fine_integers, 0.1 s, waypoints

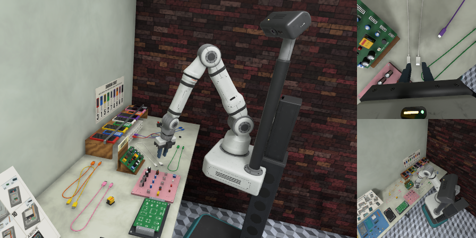R 403 205 869, 17 -6 -98, -38 -93 -1, 28. Base. Camera -156 1207 1549, 40 -84 -37, -87 -47 12
40297,20523,86879,30434,-5936,2756,2799,0,0,0

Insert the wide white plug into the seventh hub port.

40756,20672,86883,30718,-4903,2423,2799,45,0,7
